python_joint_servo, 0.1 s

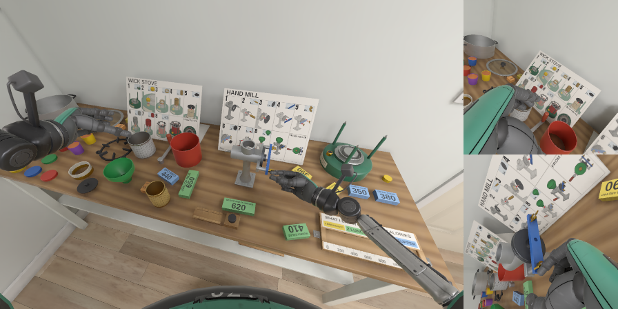R joints -11 43 -17 107 98 -20 50, 442 -140 179, 26 96 0, 83 -23 -51, 18, tips 15 24 124, 14 69 125, 7 44 75, -10 40 66, -21 39 60. L joints -16 53 20 134 37 -56 94, 468 301 367, 58 -58 -57, -71 -70 -1, 96, tips 15 12 123, 21 -106 124, 4 -106 125, -13 -107 122, -28 -104 102. Torso joints 447. Base. Head 0 46. Camera 81 -1 648, 70 0 -72, 0 -100 0
right.servo_j([-0.190, 0.756, -0.293, 1.863, 1.708, -0.341, 0.871])
right.gripper.move(0.018)
right.move_thumb(0.015, 0.024, 0.124)
right.move_index(0.014, 0.069, 0.125)
right.move_middle(0.007, 0.044, 0.075)
right.move_ring(-0.010, 0.040, 0.066)
right.move_little(-0.021, 0.039, 0.060)
left.servo_j([-0.279, 0.929, 0.350, 2.344, 0.648, -0.977, 1.639])
left.gripper.move(0.096)
left.move_thumb(0.015, 0.012, 0.123)
left.move_index(0.021, -0.106, 0.124)
left.move_middle(0.004, -0.106, 0.125)
left.move_ring(-0.013, -0.107, 0.122)
left.move_little(-0.028, -0.104, 0.102)
torso.move(0.447)
base.move(0.000, 0.000, 0.000)
head.move(-0.002, 0.798)

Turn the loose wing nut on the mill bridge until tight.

right.servo_j([-0.146, 0.755, -0.302, 1.843, 1.702, -0.355, 0.891])
right.gripper.move(0.015)
right.move_index(0.015, 0.064, 0.125)
right.move_ring(-0.010, 0.041, 0.066)
right.move_little(-0.022, 0.039, 0.059)
left.servo_j([-0.276, 0.930, 0.346, 2.341, 0.647, -0.976, 1.639])
